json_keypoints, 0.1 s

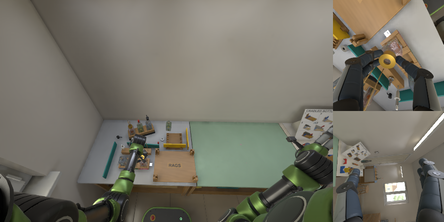R 392 -625 619, 61 -79 4, -2 3 100, 126, tips 0 -75 146, 12 74 147, -12 74 147. L 472 194 139, 15 -15 -98, -71 67 -21, 28, tips 0 24 145, 12 -20 146, -12 -22 146. Base. Camera 111 1 1079, 66 2 -75, 3 -100 0
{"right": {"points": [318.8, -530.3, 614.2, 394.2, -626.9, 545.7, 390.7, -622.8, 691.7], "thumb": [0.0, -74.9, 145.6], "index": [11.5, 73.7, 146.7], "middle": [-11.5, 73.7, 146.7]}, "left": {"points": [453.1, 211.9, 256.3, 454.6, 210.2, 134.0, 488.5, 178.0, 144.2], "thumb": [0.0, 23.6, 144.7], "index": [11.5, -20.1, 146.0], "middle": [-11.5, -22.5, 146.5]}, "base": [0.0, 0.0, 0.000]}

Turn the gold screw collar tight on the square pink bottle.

{"right": {"points": [318.9, -530.1, 614.3, 394.4, -626.8, 545.7, 390.9, -622.6, 691.7], "index": [11.5, 73.6, 146.8], "middle": [-11.5, 73.6, 146.8]}, "left": {"points": [467.2, 220.3, 256.0, 468.6, 211.9, 135.2, 473.6, 180.1, 141.9], "thumb": [0.0, 12.7, 141.7], "index": [11.5, -12.0, 144.0], "middle": [-11.5, -12.4, 143.5]}, "base": [0.1, 0.0, 0.000]}
